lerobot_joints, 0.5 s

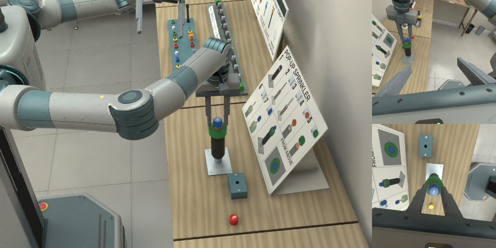R joints 103 31 -102 84 -78 86 146, 683 -185 185, 0 0 -100, -100 7 0, 40. L joints 67 38 -33 108 -66 88 -5, 537 94 351, -11 -81 -58, -95 -9 31, 128. Torso joints 716. Camera 521 -1356 1258, 4 74 -67, 99 -10 -5
{"right_j1.pos": 103.0, "right_j2.pos": 30.8, "right_j3.pos": -101.6, "right_j4.pos": 84.3, "right_j5.pos": -78.4, "right_j6.pos": 86.3, "right_j7.pos": 146.3, "right_grip.pos": 31, "left_j1.pos": 66.8, "left_j2.pos": 37.9, "left_j3.pos": -32.9, "left_j4.pos": 108.2, "left_j5.pos": -66.3, "left_j6.pos": 87.9, "left_j7.pos": -5.2, "left_grip.pos": 100, "t1.pos": 716.0}

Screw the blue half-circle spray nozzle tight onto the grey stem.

{"right_j1.pos": 106.7, "right_j2.pos": 31.8, "right_j3.pos": -100.1, "right_j4.pos": 86.1, "right_j5.pos": -75.9, "right_j6.pos": 89.7, "right_j7.pos": 147.3, "right_grip.pos": 59, "left_j1.pos": 66.8, "left_j2.pos": 37.9, "left_j3.pos": -32.9, "left_j4.pos": 108.3, "left_j5.pos": -66.3, "left_j6.pos": 87.9, "left_j7.pos": -5.1, "left_grip.pos": 100, "t1.pos": 716.1}
